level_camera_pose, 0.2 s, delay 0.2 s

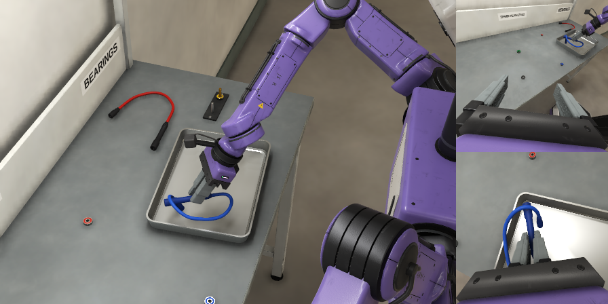R -49 1063 988, -48 87 -12, -24 0 97, 12. L -25 918 385, -45 53 72, 86 4 51, 94. Base. Camera 1985, 1 68 73, 100 -2 0
R488766497452587488476500597012 L494730346455553572586504551094 B500500500

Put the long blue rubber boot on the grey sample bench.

R485766486451587507513500599000
